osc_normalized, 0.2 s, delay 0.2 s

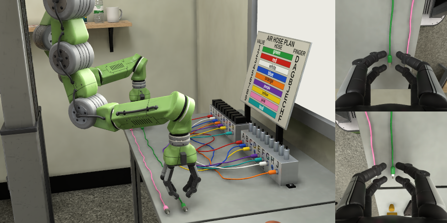R 340 -410 851, 0 0 -100, 100 -2 0, 19, tips 18 -17 147, 18 18 147, -18 18 147, -18 -17 147. L 346 328 852, 1 0 -100, -100 3 -1, 20, tips 18 18 147, 18 -18 147, -18 -18 146, -18 18 147. Base. Camera 67 -1530 1429, 20 94 -28, 97 -22 -4

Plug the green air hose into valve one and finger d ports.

[0.019, 0.007, -0.037, 0.000, 0.000, 0.000, 0.69, 0.000, 0.000, 0.000, 0.000, 0.000, 0.000, 0.000, 0.000, 0.000, 0.000, 0.000, 0.000, 0.023, -0.006, -0.036, 0.000, 0.000, 0.000, 0.68, 0.000, 0.000, 0.000, 0.000, 0.000, 0.000, 0.000, 0.000, 0.000, 0.000, 0.000, 0.000, 0.000, 0.000, 0.000]
